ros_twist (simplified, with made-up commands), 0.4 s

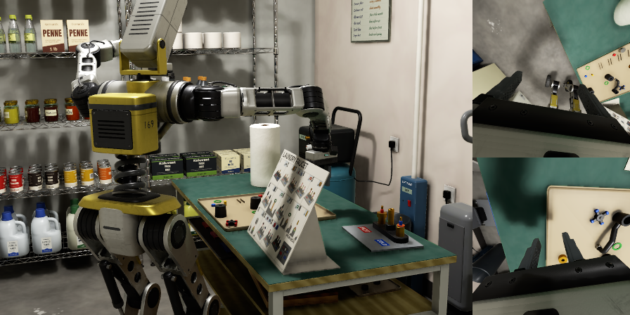R 504 -411 105, 0 0 -100, -86 52 0, 43. L 511 264 410, 0 0 -100, 2 -100 0, 110. Base. Camera -1358 -988 581, 88 43 -19, 44 -90 -2

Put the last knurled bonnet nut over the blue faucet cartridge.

right_twist: {linear: {x: 0.101, y: 0.205, z: -0.068}, angular: {x: -0.01, y: 0.01, z: 1.05}}
right_gripper: {position: 0.043}
left_twist: {linear: {x: 0.000, y: 0.000, z: 0.000}, angular: {x: 0.00, y: 0.00, z: 0.00}}
left_gripper: {position: 0.110}
cmd_vel: {linear: {x: 0.000, y: 0.000}, angular: {z: 0.000}}
